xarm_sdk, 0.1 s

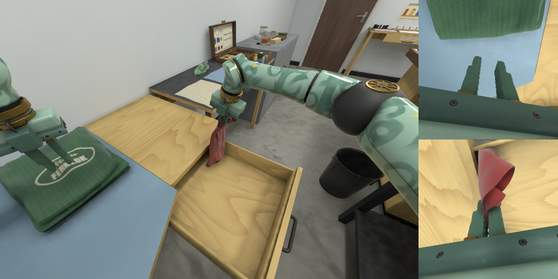R 652 -77 938, 13 15 -98, -58 -79 -19, 4. L 432 339 1012, 0 -1 -100, 60 -80 1, 22. Base. Head -3 43. Camera 182 -4 1300, 73 -4 -68, -5 -100 0
right.set_servo_cartesian([652.3, -76.6, 938.4, -168.9, -0.9, -36.7])
right.set_gripper_position(28)
left.set_servo_cartesian([431.9, 339.1, 1012.2, 179.6, 0.1, 36.7])
left.set_gripper_position(173)
base.move(0.0, 0.0, 0.0)
head.move(-3.0, 43.0)

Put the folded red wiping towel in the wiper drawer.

right.set_servo_cartesian([644.1, -87.4, 926.6, -167.1, -0.9, -36.7])
right.set_gripper_position(0)
left.set_servo_cartesian([431.8, 339.3, 1012.1, 179.7, 0.1, 36.7])
base.move(0.2, -0.1, 0.0)
head.move(-3.2, 43.0)
